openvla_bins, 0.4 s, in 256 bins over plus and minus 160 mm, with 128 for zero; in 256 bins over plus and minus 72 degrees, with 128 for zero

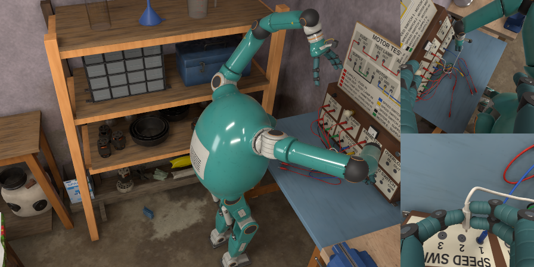R 771 222 1658, 15 64 76, -61 -54 58, 5, tips 0 -12 129, 12 10 130, -12 10 130. L 514 -239 1392, 42 85 32, -73 52 -43, 126, tips 0 75 145, 12 -74 147, -12 -74 147. Base. Camera 1350, 0 -75 -66

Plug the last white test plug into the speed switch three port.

157 144 133 126 148 143 0 128 130 127 128 126 127 128 126 127 128 128 128 128 128 128 255 128 128 128 128 128 128 128 128 128 128 128 128
